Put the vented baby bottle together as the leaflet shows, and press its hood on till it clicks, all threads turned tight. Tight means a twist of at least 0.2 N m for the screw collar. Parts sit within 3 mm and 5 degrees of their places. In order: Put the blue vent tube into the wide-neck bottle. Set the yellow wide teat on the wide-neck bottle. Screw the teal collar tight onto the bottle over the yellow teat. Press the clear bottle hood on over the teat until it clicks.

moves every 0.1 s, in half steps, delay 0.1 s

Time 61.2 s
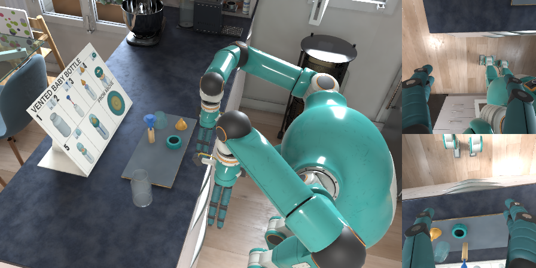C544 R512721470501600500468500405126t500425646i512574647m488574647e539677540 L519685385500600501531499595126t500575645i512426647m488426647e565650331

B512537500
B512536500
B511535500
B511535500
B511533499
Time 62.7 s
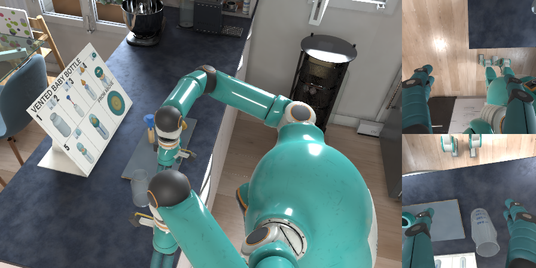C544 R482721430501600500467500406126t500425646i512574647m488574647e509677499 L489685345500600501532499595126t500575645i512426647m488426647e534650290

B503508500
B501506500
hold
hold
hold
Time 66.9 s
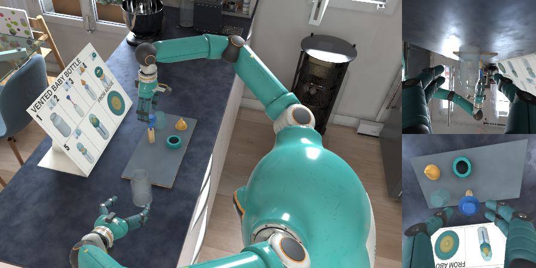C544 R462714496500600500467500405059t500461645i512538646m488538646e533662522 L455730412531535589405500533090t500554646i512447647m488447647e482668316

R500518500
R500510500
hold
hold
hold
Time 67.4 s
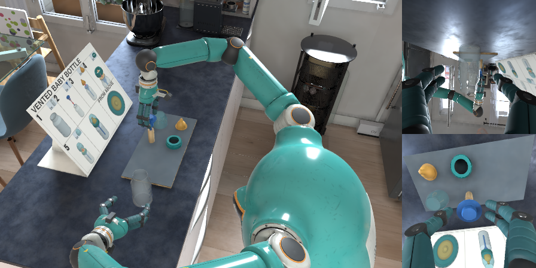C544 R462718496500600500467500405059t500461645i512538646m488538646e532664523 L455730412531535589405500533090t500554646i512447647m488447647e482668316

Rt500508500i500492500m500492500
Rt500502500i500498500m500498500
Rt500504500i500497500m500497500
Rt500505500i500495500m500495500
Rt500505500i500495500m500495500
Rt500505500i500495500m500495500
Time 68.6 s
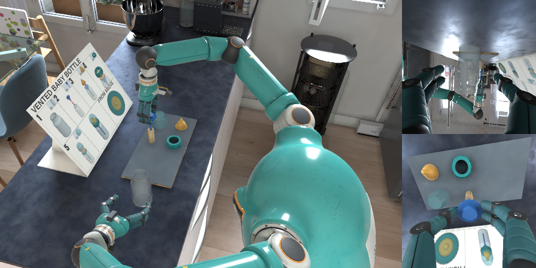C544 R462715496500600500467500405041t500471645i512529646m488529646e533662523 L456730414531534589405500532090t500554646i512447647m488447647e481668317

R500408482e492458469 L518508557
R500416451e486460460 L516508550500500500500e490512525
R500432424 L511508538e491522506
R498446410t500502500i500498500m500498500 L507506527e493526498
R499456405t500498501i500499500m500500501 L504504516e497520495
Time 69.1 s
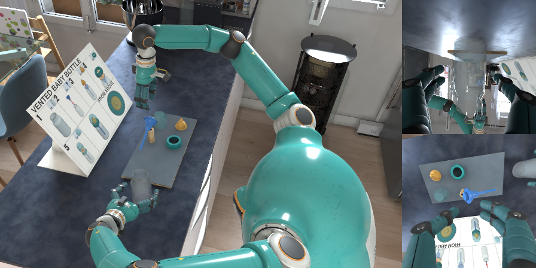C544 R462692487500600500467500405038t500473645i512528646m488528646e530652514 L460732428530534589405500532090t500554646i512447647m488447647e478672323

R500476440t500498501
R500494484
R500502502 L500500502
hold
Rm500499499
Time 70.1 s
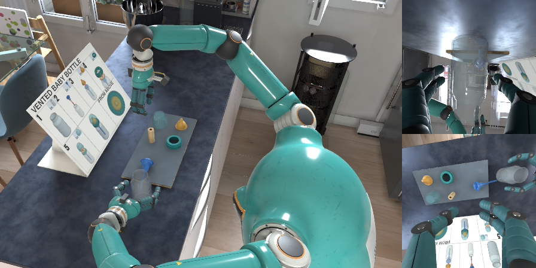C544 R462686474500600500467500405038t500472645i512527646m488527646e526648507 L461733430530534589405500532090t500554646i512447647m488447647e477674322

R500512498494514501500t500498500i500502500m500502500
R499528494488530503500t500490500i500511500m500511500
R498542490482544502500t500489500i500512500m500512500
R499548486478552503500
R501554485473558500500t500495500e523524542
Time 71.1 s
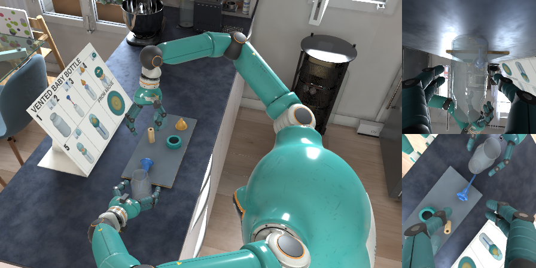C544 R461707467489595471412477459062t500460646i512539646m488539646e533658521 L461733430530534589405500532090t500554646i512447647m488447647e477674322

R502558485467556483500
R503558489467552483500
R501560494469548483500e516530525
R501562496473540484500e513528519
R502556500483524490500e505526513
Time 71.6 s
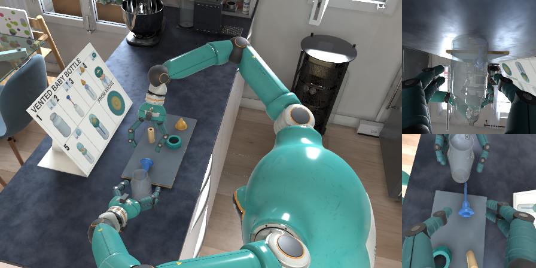C544 R461723463482585451402487515062t500460646i512539646m488539646e538666528 L461733430530534589405500532090t500554646i512447647m488447647e477674322

R501546506e502518508
R499522504e501510504
R500508500e500504502
hold
hold
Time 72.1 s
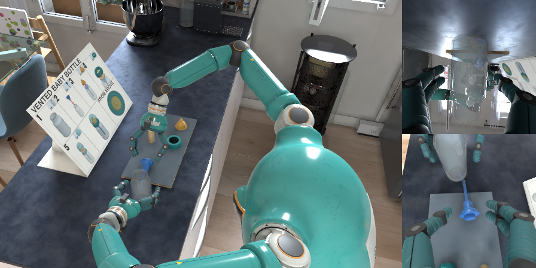C544 R462732464480582447404493526062t500460646i512539646m488539646e538671530 L461733430530534589405500532090t500554646i512447647m488447647e477674322

hold
hold
R499514504
R498528509
R497534511
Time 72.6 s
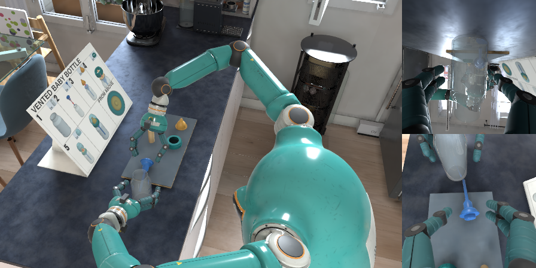C544 R462733464480582447404493526062t500460646i512539646m488539646e538671530 L461733430530534589405500532090t500554646i512447647m488447647e477674322

R499534511
R500528508
R501520506500502500500
R499510504
hold
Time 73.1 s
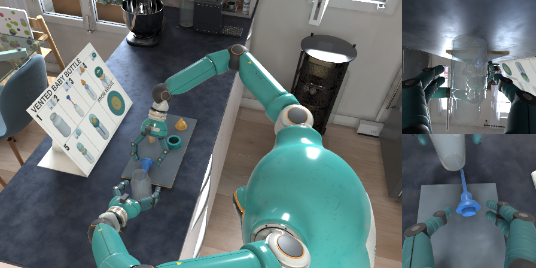C544 R461741466480582447404493526062t500460646i512539646m488539646e538675531 L461733430530534589405500532090t500554646i512447647m488447647e477674322

R500500500
hold
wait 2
Rt500508500i500492500m500492500
Rt500502500i500499501m500499501
Rt500505499i500496500m500496500
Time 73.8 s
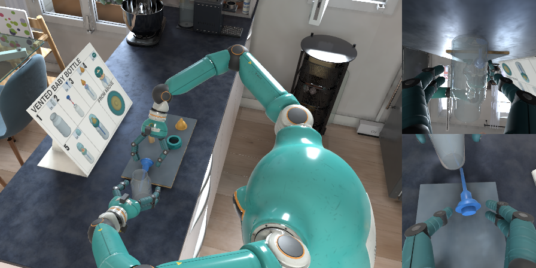C544 R461742466479582447404493526056t500463646i512536646m488536646e538675531 L461733430530534589405500532090t500554646i512447647m488447647e477674322

Rt500505500i500495500m500495500
Rt500505500i500495500m500495500
Rt500505500i500495500m500495500
Rt500504500i500495500m500495500
Ri500498500m500498500
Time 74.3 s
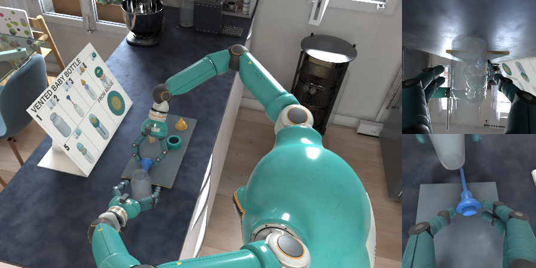C544 R461742466479582447404493526045t500469645i512531646m488531647e538675531 L461733430530534589405500532090t500554646i512447647m488447647e477674322

Rt500504499i500497499m500497499
hold
R500492502t500505499i500496499m500497499
R501476504502500500500m500498500
R501460504510500500500
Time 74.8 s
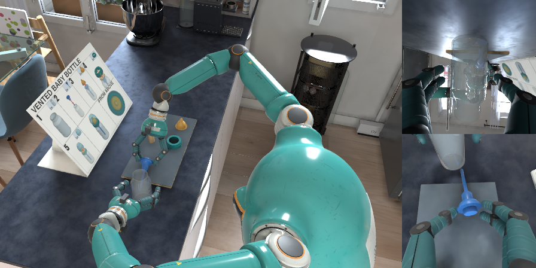C544 R461740467479582447404493526040t500471645i512530646m488527646e538675532 L461733430530534589405500532090t500554646i512447647m488447647e477674322

R500454500520500497500i500495500e493452481
R500458498526500496500
R500462498526500498500
R500474500518500498500
hold
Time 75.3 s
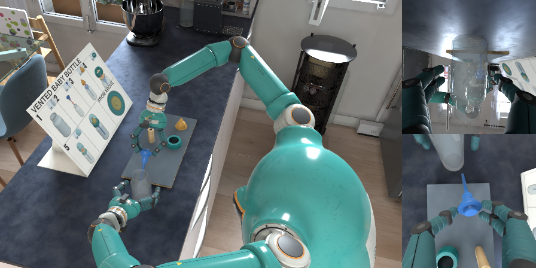C544 R461729467481591464404490525039t500472645i512530647m488526646e537664527 L461733430530534589405500532090t500554646i512447647m488447647e477674322

R500498502502500500500
hold
hold
hold
R500486500507490504500
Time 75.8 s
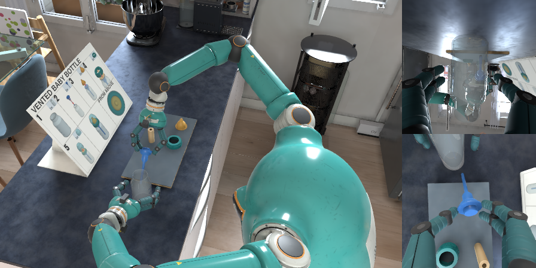C544 R462728467482592465404490525039t500472645i512530647m488526646e536663526 L461733430530534589405500532090t500554646i512447647m488447647e477674322

R501470498517478510500
R502456491524468515500
R501448487531460517500
R501446479533458519500e492458469
R502450473533456519500e494458468
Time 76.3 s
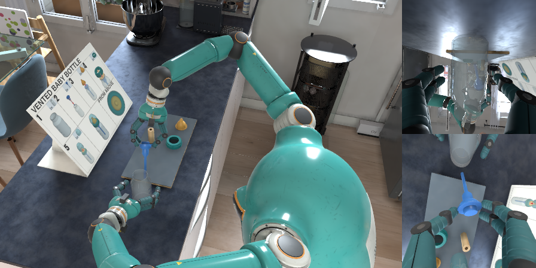C544 R462718466478595480403476494039t500472645i512530647m488526646e536658522 L461733430530534589405500532090t500554646i512447647m488447647e477674322

R502452467533456519500e492462467
R502452465533458519500e494464467
R501452463533458519500e496464466
R504456464533458519500i500494499m500499500e496468468
R503452462534456521500e500466467
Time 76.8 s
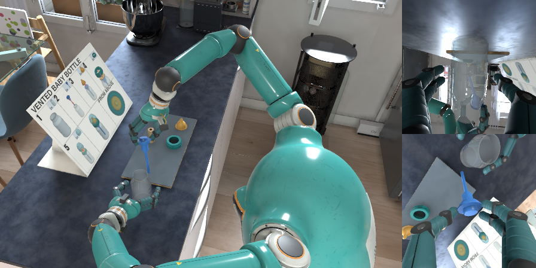C544 R461705457466594499420470448039t500472645i512530647m488526646e534647513 L461733430530534589405500532090t500554646i512447647m488447647e477674322

R502454458533456519500
R502454458533458519500
R502454458531458519500
R503452452524466515500
R503448446517478510500
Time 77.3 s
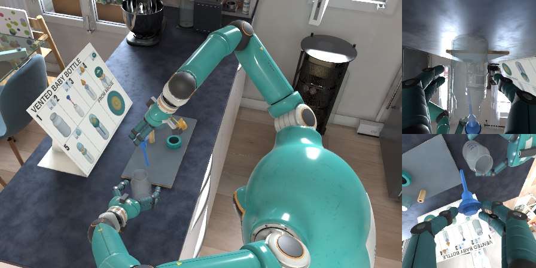C544 R461692446448585509454481413039t500472645i512530647m488525646e533639504 L461733430530534589405500532090t500554646i512447647m488447647e477674322

R501448438510488506500e495468446
R500456434e484480444
R500484451e474504463
R499512471e474514480
R497512488
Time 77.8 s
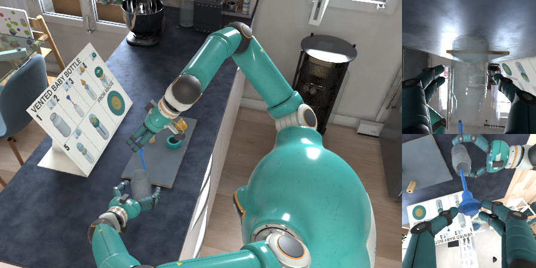C544 R461682431445583510461485409039t500472645i512530647m488525646e530634492 L461733430530534589405500532090t500554646i512447647m488447647e477674322

hold
hold
hold
hold
R500526502502500508500
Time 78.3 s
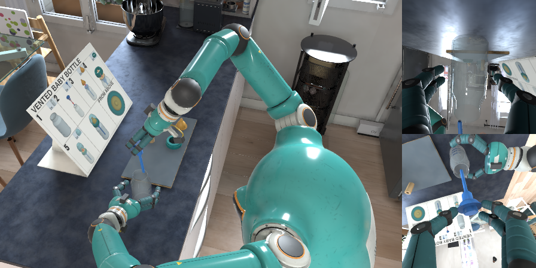C544 R461683430444582510461484409039t500472645i512530647m488525646e528635491 L461733430530534589405500532090t500554646i512447647m488447647e477674322

R502552501503500514500
R502572500504500516500
R500582500503500514500
R500588500e478520493
R500584500500500502500
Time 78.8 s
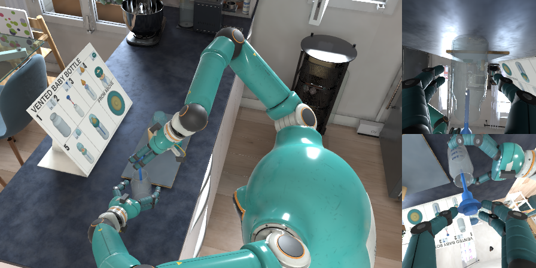C544 R461700430435575512463483409039t500472645i512530647m488525646e525639492 L461733430530534589405500532090t500554646i512447647m488447647e477674322

R500568500
R500550500
R500532500
R500522500
R500512502
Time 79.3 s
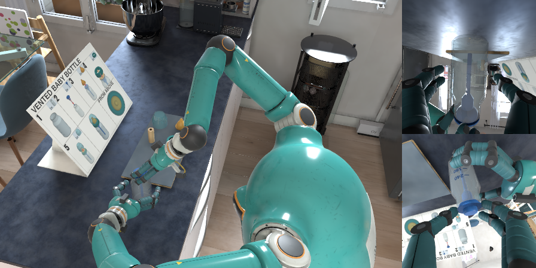C544 R461715430435575512463483409039t500472645i512530647m488525646e520644490 L461733430530534589405500532090t500554646i512447647m488447647e477674322

hold
hold
Rt500502500i500496499 Lt500495500i500503500m500503500
R500506500t500501500i500498500 Lt500487500i500511500m500511500
Rt500499500i500501500m500501500
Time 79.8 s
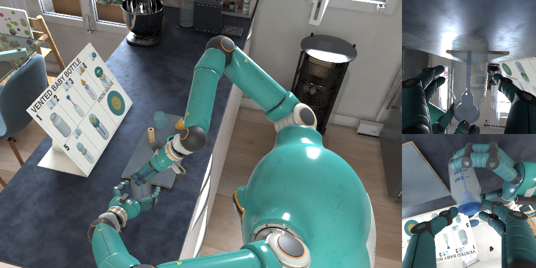C544 R461716430435575512463483409039t500472645i512530647m488525646e519645491 L461733430530534589405500532087t500552646i512448647m488448647e477674322

R499502502502500500500t500498500i500502500m500503500 Li500511500m500511500
R499496502t500496500i500503500m500504500 Lt500496500i500512500m500512500
R500490500t500495500i500504500m500505500 Lt500497500i500512500m500512500
R500476502t500495500i500504500m500507500 Lt500496500i500506500m500506500
R503464512499500496500t500496500i500502500 Lt500501500i500500499m500506500
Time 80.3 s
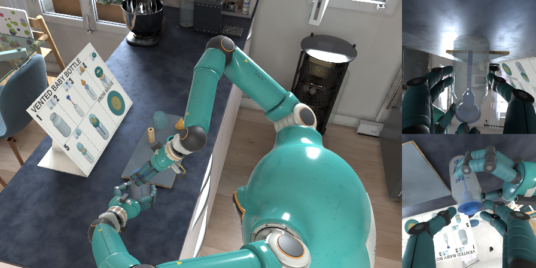C544 R461715430435575513463483409047t500467645i512534647m488529646e519645490 L461733430530534589405500532060t500542646i512465647m488465647e477674322

R512464540498498490500m500505501 Lt500493499i500505499m500504499
R521472569498498484500e546492569 Lt500481496i500515497m500513497
R525486585498498482500e552500578 Lt500468492i500523495m500521494
R528494590497496480500e555512581 Lt500467490i500525493m500524493
R527502592497496478500e554520579 Lt500466490i500527493m500526493
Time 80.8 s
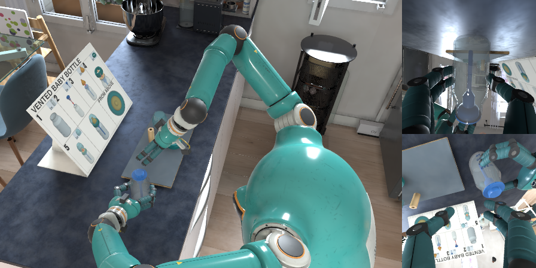C544 R466708446444583510463486408054t500464645i512535647m488535647e529643504 L461733430530534589405500532056t500539645i512466646m488467647e477674322

R527508592497496478500e555524571
R526512590499498478500e552524561
R527516592499498478500e551528556 Lt500468491
R524514591497496478500e551526549
R526518590499496478500
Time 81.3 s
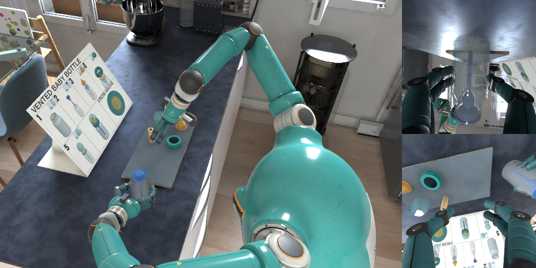C544 R475710471462592505464491407054t500464645i512535647m488535647e545650523 L461733430530534589405500532055t500539645i512466646m488467647e477674322

R526520590499498478500
R524522591499498478500
R524526589499496478500
R523528587499496480500
R523532587499498480500e527518516
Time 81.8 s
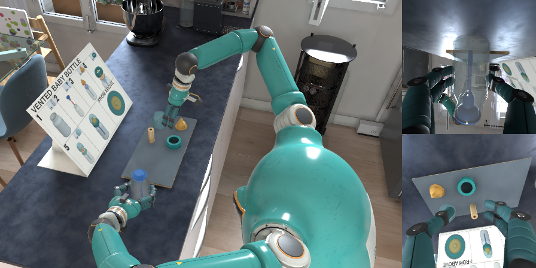C544 R483717496483598502466496406054t500464645i512535647m488535647e557658534 L461733430530534589405500532055t500539645i512466646m488467647e477674322

R523536585499498480500e519514512
R521540575500496482500
R518548566498498484500
R511546538
R504536516501500498500
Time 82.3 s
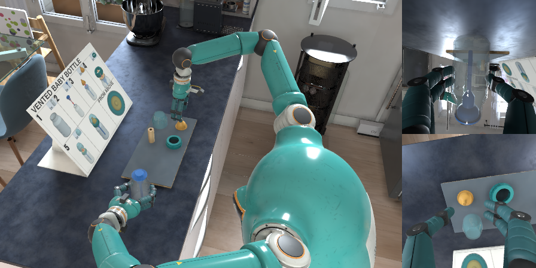C544 R489729517499600499467499405054t500464645i512535647m488535647e562663537 L461733430530534589405500532055t500539645i512466646m488467647e477674322

R501520504
hold
R500502500500500500500
hold
hold
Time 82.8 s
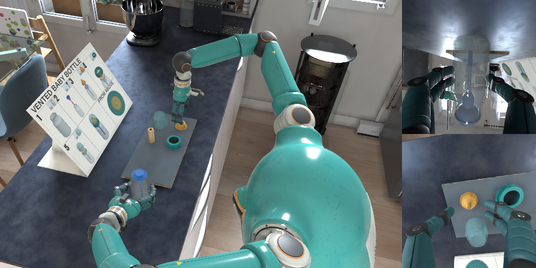C544 R490732518500600500468500405054t500464645i512535647m488535647e562665538 L461733430530534589405500532055t500539645i512466646m488467647e477674322

hold
R500514500
R500530502
R500538502
R500538502
R500530500
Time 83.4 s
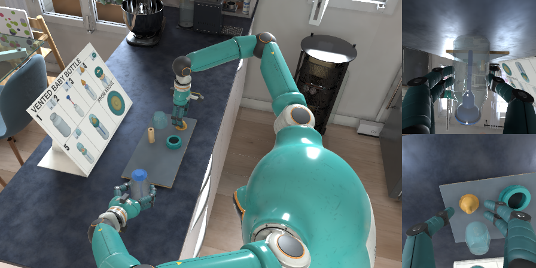C544 R490738518500600500468500405054t500464645i512535647m488535647e561667539 L461733430530534589405500532055t500539645i512466646m488467647e477674322

R500520500
R500510500
hold
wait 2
Rt500508501i500491500m500491500
Rt500512501i500488500m500488500
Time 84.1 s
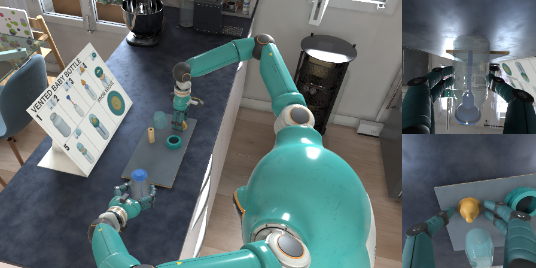C544 R490743518500600500468500405054t500464645i512535647m488535647e561668539 L461733430530534589405500532055t500539645i512466646m488467647e477674322

Rt500512500i500488500m500488500
Rt500502499i500498499m500498499
Rt500505498i500495499m500495499
Rt500508497i500494498m500493498
R499488496t500509498i500493499
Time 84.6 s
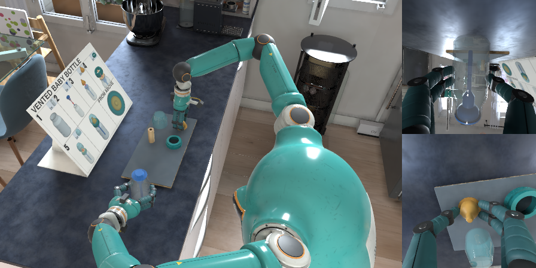C544 R490743518500600500468500405033t500475645i512525646m488525646e561668539 L461733430530534589405500532055t500539645i512466646m488467647e477674322

R498470492t500506499i500496499m500495499e499484494
R494456475m500495499
R485448448
R478448429m500494499
R474448418
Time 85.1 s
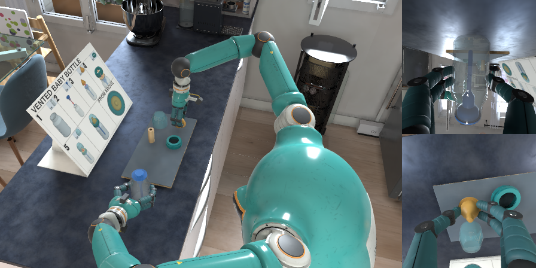C544 R488734512500600500468500405028t500478645i512521646m488523646e558664537 L461733430530534589405500532055t500539645i512466646m488467647e477674323

R473452414e448470465
R473456414e449466461
R473458414
R471458415
R473462414
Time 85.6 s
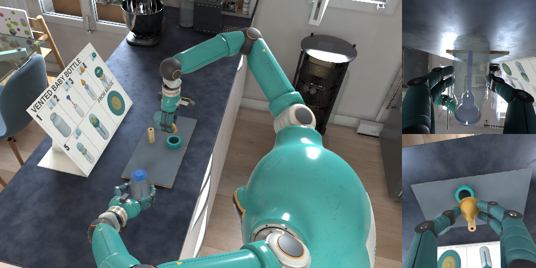C544 R480721489500600500468500405027t500477645i512521646m488523647e545657528 L461733430530534589405500532055t500539645i512466646m488467647e477674322

R472462412t500506498i500497499m500494498
R472464410e448474439
R472466410t500507498e453472433
R472466410e452478429
R470468411e453484427
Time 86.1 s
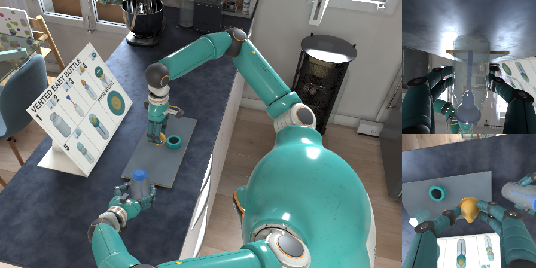C544 R472710464500600500468500405027t500478645i512521646m488523646e530650512 L461733430530534589405500532055t500539645i512466646m488467647e477674322

R469470409e457486424
R471476408500502500500e457490418
R472482410e463494418
R473492414e466502422
R479504433e475506440
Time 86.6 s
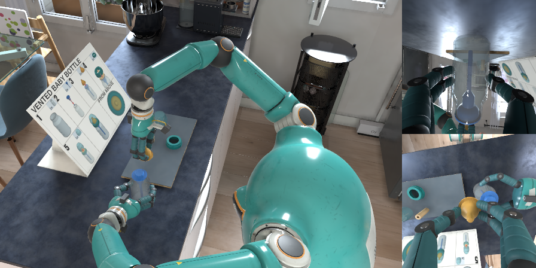C544 R463703439500600500467500406027t500478645i512521646m488523646e518647490 L461733430530534589405500532055t500539645i512466646m488467647e477674322

R486520460
R492524483
hold
hold
hold
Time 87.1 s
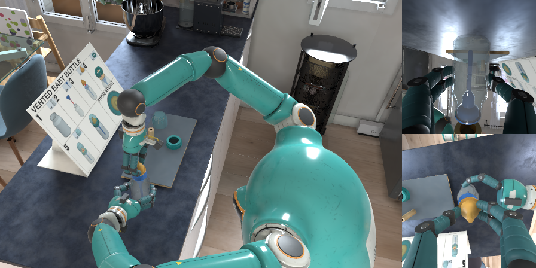C544 R460706429500600500467500406027t500478645i512521646m488523646e513649481 L461733430530534589405500532055t500539645i512466646m488467647e477674322

hold
hold
R503510503
R503520505
R503522505
R500518502
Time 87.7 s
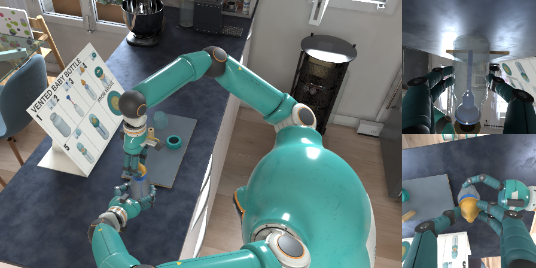C544 R460708429500600500467500406027t500478645i512521646m488523646e513650483 L461733430530534589405500532055t500539645i512466646m488467647e477674322

R500516500
R500514500
hold
R500502500
hold
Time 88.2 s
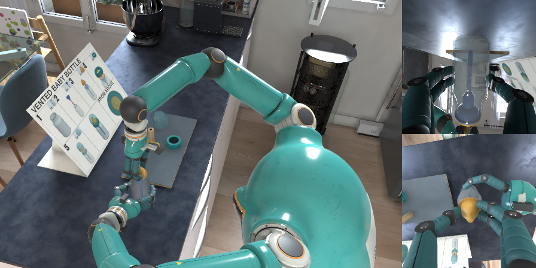C544 R461712430500600500467500406027t500478645i512521646m488523646e513651484 L461733430530534589405500532055t500539645i512466646m488467647e477674322

hold
Rt500505499i500497500m500495499
R500502500t500502500i500499500m500498500
Rt500499500i500501500m500501500
R500500500t500498500i500502500m500502500
R500498500t500497500i500504500m500504500
R500492500t500496500i500505500m500505500
R500476500500498500500t500487500i500513500m500512500
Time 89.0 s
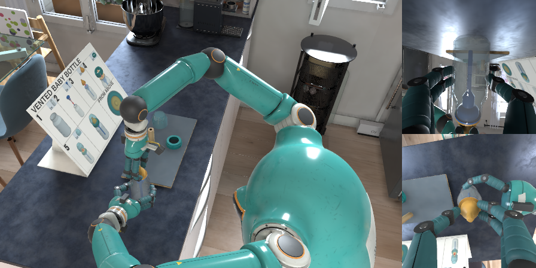C544 R461712429500600500467500406031t500476645i512523646m488525647e513651484 L461733430530534589405500532055t500539645i512466646m488467647e477674322

R501458504500496500500t500480500i500520500m500519500
R506444517500484500500t500481500i500518500e516476504
R513438538500470500500e525474525
R523460560500460500500i500506500e527488553
R527492578500456500500e528502571
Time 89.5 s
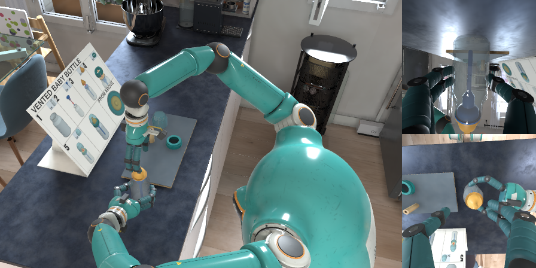C544 R462700434500600500479500402072t500455645i512543646m488544647e516647486 L461733430530534589405500532055t500539645i512466646m488467647e477674322

R527516586502452500500m500501500
R529526585502452500500
R529536584501452498500
R528540582500452500500e536526571
R528544580500452500500e541526568
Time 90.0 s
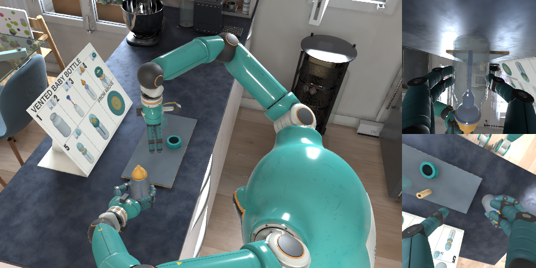C544 R470704456500600500523500403075t500453645i512546646m488545647e525651507 L461733430530534589405500532055t500539645i512466646m488467647e477674322

R527546578500452500500e538532561
R527552576501450498500e541536560
R524552574502450500500e542534554
R524554572500452500500e545534551
R525556568500454500500e543530543
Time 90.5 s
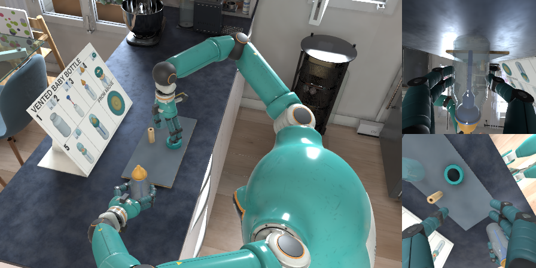C544 R478717478500600500565500424076t500453645i512546646m488545647e537660525 L461733430530534589405500532055t500539645i512466646m488467647e477674322

R522560563502458500500
R517560553502464500500
R511552534500480500500
R506538515500492500500
R501520504
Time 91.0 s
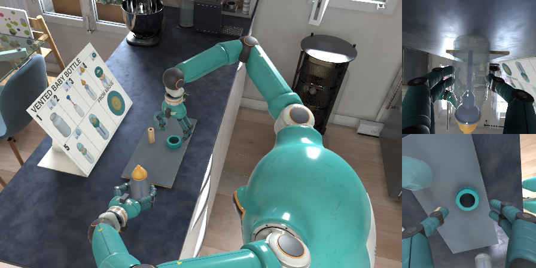C544 R483733493500600500587500450076t500453645i512546646m488545647e546668534 L461733430530534589405500532055t500539645i512466646m488467647e477674322

R500506500
hold
hold
hold
R497520503
R495538505 Li500527492
